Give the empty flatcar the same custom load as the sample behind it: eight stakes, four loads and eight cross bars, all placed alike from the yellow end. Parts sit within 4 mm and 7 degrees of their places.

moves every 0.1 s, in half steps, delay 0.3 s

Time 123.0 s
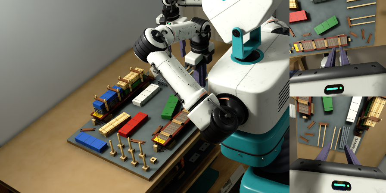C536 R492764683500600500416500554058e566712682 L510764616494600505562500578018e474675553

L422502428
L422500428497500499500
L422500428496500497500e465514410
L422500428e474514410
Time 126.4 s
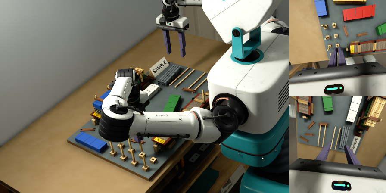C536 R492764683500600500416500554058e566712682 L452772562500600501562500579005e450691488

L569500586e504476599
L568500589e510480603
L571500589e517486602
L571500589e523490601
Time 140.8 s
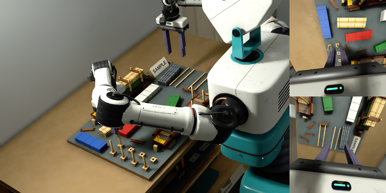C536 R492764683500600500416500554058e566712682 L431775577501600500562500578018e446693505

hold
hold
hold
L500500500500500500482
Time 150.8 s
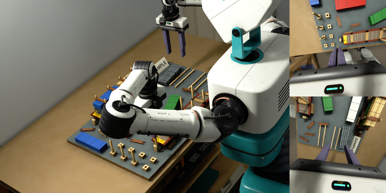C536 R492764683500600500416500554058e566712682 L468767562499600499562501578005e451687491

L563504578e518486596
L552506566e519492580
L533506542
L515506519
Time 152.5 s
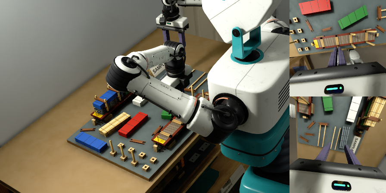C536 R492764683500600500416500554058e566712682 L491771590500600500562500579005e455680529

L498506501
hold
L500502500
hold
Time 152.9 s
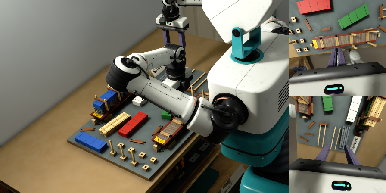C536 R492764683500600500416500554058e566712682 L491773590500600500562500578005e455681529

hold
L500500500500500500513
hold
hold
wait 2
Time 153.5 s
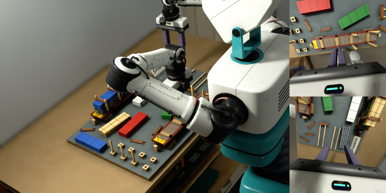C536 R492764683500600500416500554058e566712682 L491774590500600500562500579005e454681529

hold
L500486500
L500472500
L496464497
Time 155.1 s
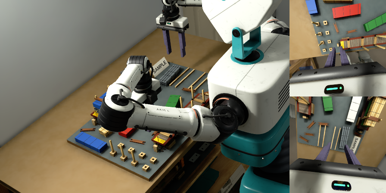C536 R492764683500600500416500554058e566712682 L461766565501600500562499578018e450687494

L458546467
L478548484
L493542495
L499530498
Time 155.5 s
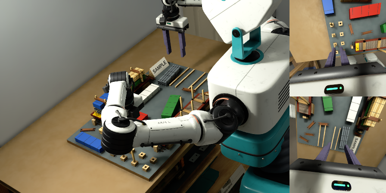C536 R492764683500600500416500554058e566712682 L446772554501600500562499578018e451695480

L500516500
hold
hold
hold
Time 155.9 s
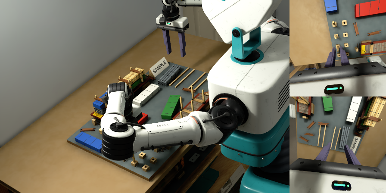C536 R492764683500600500416500554058e566712682 L444780552500600500562500578018e450699479

L500500500500500500482
hold
hold
hold
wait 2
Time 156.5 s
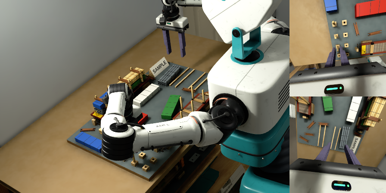C536 R492764683500600500416500554058e566712682 L444781552500600500562500578017e450700479

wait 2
L500484500
L501466502
L506446508e506474503
L513438516e506464512
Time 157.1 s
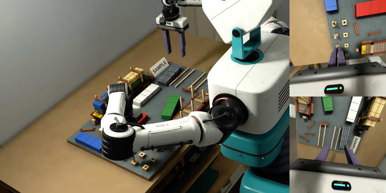C536 R492764683500600500416500554058e566712682 L445780552500600500562500578005e450700479

L530454541
L551480564
L563494578
L568498584e492468590
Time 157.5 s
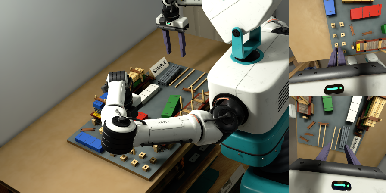C536 R492764683500600500416500554058e566712682 L446769555500600500562500579005e451695479

L567500587e498470596
L567502587e503476597
L570502588e509480596
L569502586e516484596
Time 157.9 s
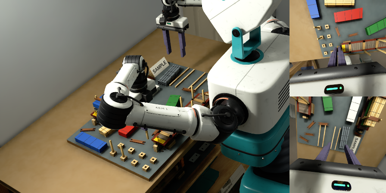C536 R492764683500600500416500554058e566712682 L460767572500600499562501578005e449688497

L561502579
L549506565
L532508540
L514506518
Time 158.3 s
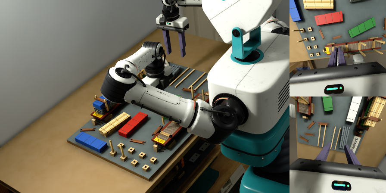C536 R492764683500600500416500554058e566712682 L473768588500600499562501579005e451683519

L503504505
hold
hold
hold
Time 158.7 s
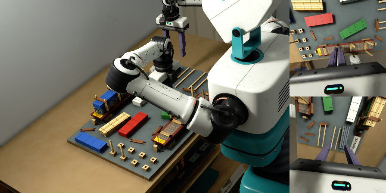C536 R492764683500600500416500554058e566712682 L481769598500600500562500579005e454683531

L500502500
L500504500
L500506500
L500508500
L500510500
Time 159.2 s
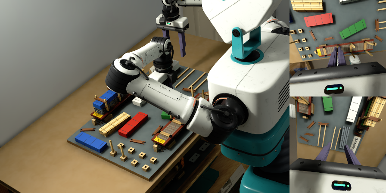C536 R492764683500600500416500554058e566712682 L481769598500600500562500579005e454683531

L500510500
L500512500
L500512500
L500510500
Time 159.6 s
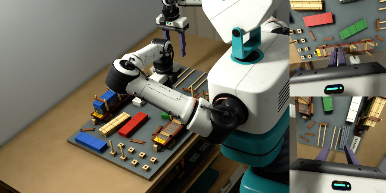C536 R492764683500600500416500554058e566712682 L481771598500600500562500579005e453684531

L500508500
hold
hold
L498500501500500500513
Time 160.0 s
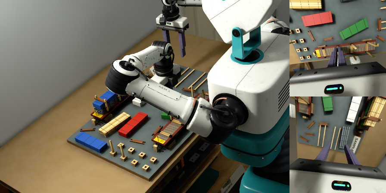C536 R492764683500600500416500554058e566712682 L481774598500600500562500579005e453685532

hold
L500500500
hold
hold
hold
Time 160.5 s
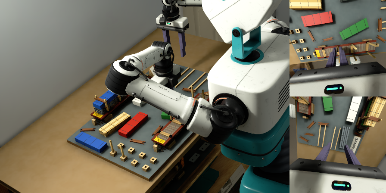C536 R492764683500600500416500554058e566712682 L481774598500600500562500579013e453685532

hold
hold
hold
L500498500
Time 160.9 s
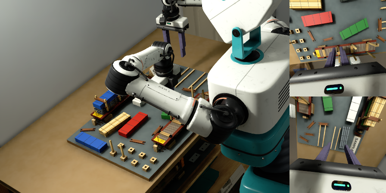C536 R492764683500600500416500554058e566712682 L481774598500600500562500579018e453685532

L500486500
L499474498e507484492
L495466496
L488464490
L467478474
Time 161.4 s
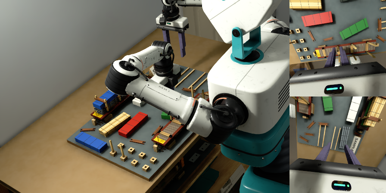C536 R492764683500600500416500554058e566712682 L481773598500600500562500579018e453685532

L447492458
L432500443
L424502436e484510421
L419502434
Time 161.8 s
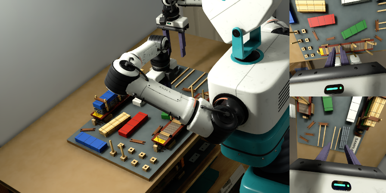C536 R492764683500600500416500554058e566712682 L477766596500600500562500579018e453682526

L420498436
L421500435
L421504435
L422512437e501522436
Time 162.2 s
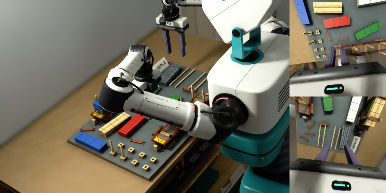C536 R492764683500600500416500554058e566712682 L461766582500600500562500578018e449686509

L424524440e502522447
L439536452
L458546467
L478548484
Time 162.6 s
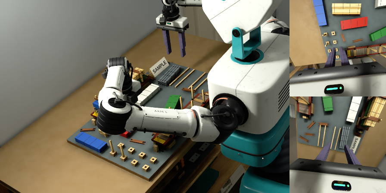C536 R492764683500600500416500554058e566712682 L444767568501600500562499578018e448691493

L493542495
L500528500
L500514500
L500506500
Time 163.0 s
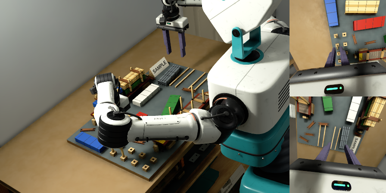C536 R492764683500600500416500554058e566712682 L435775561501600500562499578018e447697488

hold
hold
hold
L500498500500500500482
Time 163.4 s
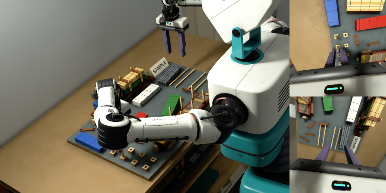C536 R492764683500600500416500554058e566712682 L434781560500600500562500578018e447699488

hold
hold
hold
hold
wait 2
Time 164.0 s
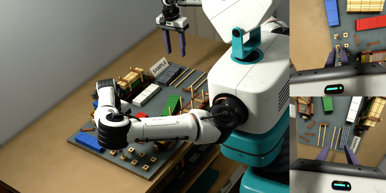C536 R492764683500600500416500554058e566712682 L434780560500600500562500578018e447699488

hold
L500486500
L503466501
L508442503e510474497
L522428507e512466498
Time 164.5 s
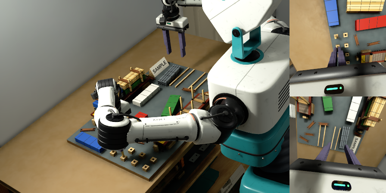C536 R492764683500600500416500554058e566712682 L434780560500600500562500578005e447699488

L550436515e511466508
L578458525
L595480532
L603494534
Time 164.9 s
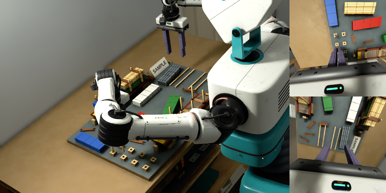C536 R492764683500600500416500554058e566712682 L436769561500600500562500579005e449694487

L605500534e505470545
L603502534e506468551
L594510530e505474554
L581516526
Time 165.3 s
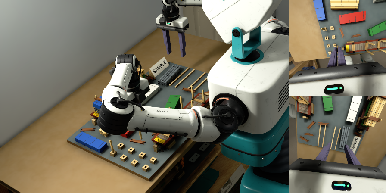C536 R492764683500600500416500554058e566712682 L456763567499600499562501578005e450688493

L549522517
L522524509
L506518503
L503512501
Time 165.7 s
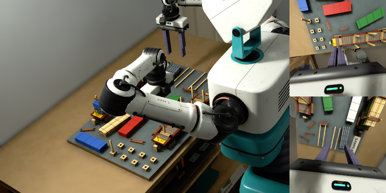C536 R492764683500600500416500554058e566711682 L476765574499600499562501579005e451682505

hold
hold
hold
L497502499
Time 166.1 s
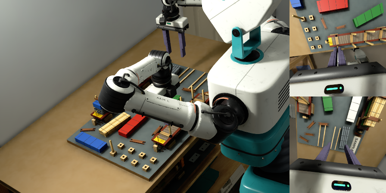C536 R492764683500600500416500554058e566712682 L479769575500600500562500579005e450683508

L497504499
L500506500
L500506500
L500508500
L500510500
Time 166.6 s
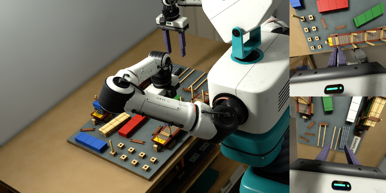C536 R492764683500600500416500554058e566712682 L479769575500600500562500579005e450683508

L500512500
L500514500
L500512500
L500506500
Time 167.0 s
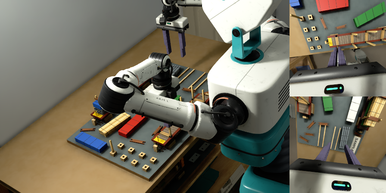C536 R492764683500600500416500554058e566712682 L479771575500600500562500578005e450684509

L500502500
hold
hold
L500500500500500500513
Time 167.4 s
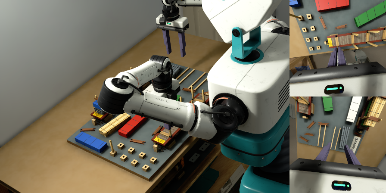C536 R492764683500600500416500554058e566712682 L479774575500600500562500579005e449685509

hold
hold
hold
hold
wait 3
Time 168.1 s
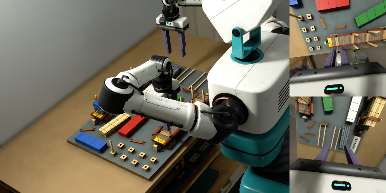C536 R492764683500600500416500554058e566712682 L479774575500600500562500579018e449685509

hold
R488506502 L500486500
R473516505 L498470501
R456540507 L491464500e510484484
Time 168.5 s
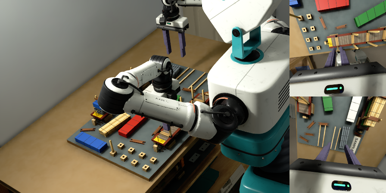C536 R492764683500600500416500554058e566712682 L479774575500600500562500579018e449685509

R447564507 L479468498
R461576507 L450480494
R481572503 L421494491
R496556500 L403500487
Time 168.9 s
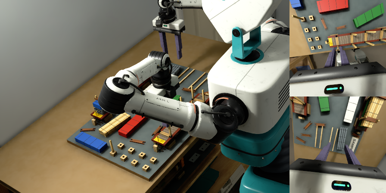C536 R487768684500600500416500554058e561713681 L478769575500600500562500579018e451683507

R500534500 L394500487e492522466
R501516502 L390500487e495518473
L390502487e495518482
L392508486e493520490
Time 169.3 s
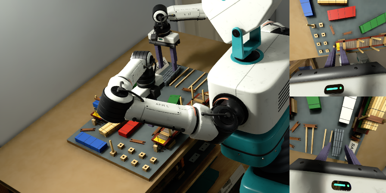C536 R481783684500600500416500554058e556719679 L463766573501600500562500578018e449687500

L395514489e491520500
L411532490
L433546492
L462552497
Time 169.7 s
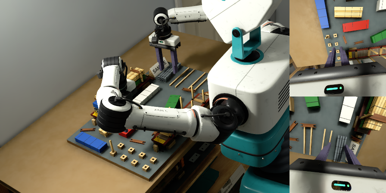C536 R481785685500600500416500554058e556720680 L439767570501600500562499578018e448691496

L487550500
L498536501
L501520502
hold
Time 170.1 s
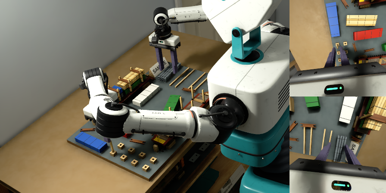C536 R481785685500600500416500554058e556720680 L424775568501600500562500579018e445697497

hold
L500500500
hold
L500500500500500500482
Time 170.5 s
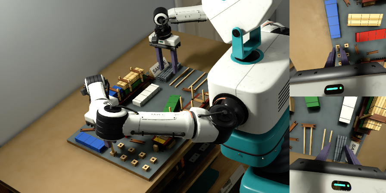C536 R481785685500600500416500554058e556720680 L424781568500600500562500578018e445699498

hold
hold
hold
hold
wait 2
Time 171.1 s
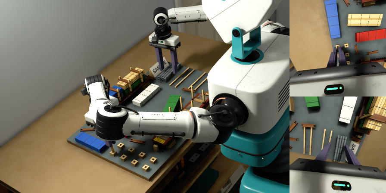C536 R481785685500600500416500554058e556720680 L424781568500600500562500578008e445699498

hold
R500488500 L500484500
R501480502 L502466499
R500480513 L508446503
R502488526 L522438507e511468499
R501496533500502500500 L549454517e511468503
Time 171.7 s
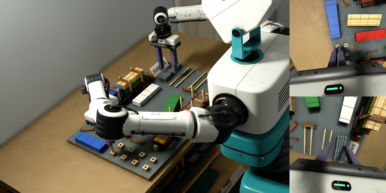C536 R481783685500600500416500554058e556720680 L424778569500600500562500578005e445698498

R503502532502504499500 L578480525e507476510
R501512520 L594496530e506480520
R499518507 L602498533
R501516502 L606500535
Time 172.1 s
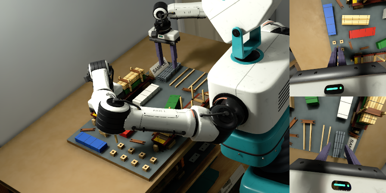C536 R482781689500600500416500555058e556719679 L429768570500600500562500579005e447693497

R501510502 L605500534
L594504530e508478541
L578506525
L551506516
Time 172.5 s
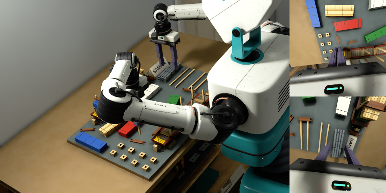C536 R482784692500600500417500556058e556720679 L454768578499600499562501579005e448688504

L522506509
L506506503
hold
hold
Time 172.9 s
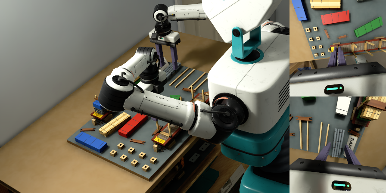C536 R482784692500600500417500556058e556720679 L468769583500600499562501579005e449685512

hold
L499502498
L499504498
L500506500
R500502500 L500508500
